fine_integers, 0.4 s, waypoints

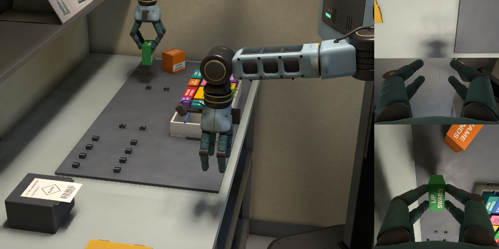R 514 -495 150, 0 -1 -100, -89 45 -1, 26, tips 19 -21 131, 19 22 131, -19 21 131, -19 -21 131. L 559 259 135, 0 0 -100, -51 -86 0, 49, tips 19 33 131, 19 -32 131, -19 -32 131, -19 32 131. Base. Camera 992 1365 810, -28 -85 -45, -95 31 0
51360,-49525,15048,16455,-26735,202,2613,1866,-2064,13085,1857,2169,13096,-1857,2130,13067,-1857,-2121,13066,55899,25852,13540,-30248,8356,46,4859,1859,3250,13056,1857,-3229,13099,-1857,-3239,13102,-1857,3223,13101,0,0,0

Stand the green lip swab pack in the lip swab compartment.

51797,-32340,16571,16153,-26900,33,1140,1867,-1631,12969,1857,1441,12879,-1857,1494,12877,-1857,-1496,12878,55923,25885,13515,-30249,8358,41,4793,1859,3230,13060,1857,-3263,13102,-1857,-3246,13107,-1857,3235,13106,6,11,-4
